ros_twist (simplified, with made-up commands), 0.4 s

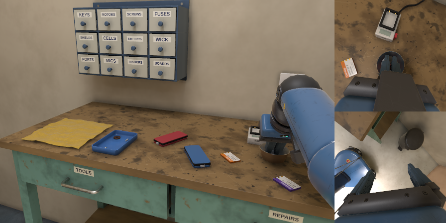R 555 -2 86, 12 7 -99, 95 -31 10, 94. L 566 490 25, 53 29 -80, 50 -87 1, 9. Camera -75 308 314, 72 62 -30, 65 -76 1

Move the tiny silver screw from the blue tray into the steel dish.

right_twist: {linear: {x: 0.000, y: 0.000, z: 0.000}, angular: {x: 0.00, y: 0.00, z: 0.00}}
right_gripper: {position: 0.094}
left_twist: {linear: {x: 0.000, y: 0.000, z: 0.019}, angular: {x: 0.00, y: 0.00, z: 0.00}}
left_gripper: {position: 0.009}
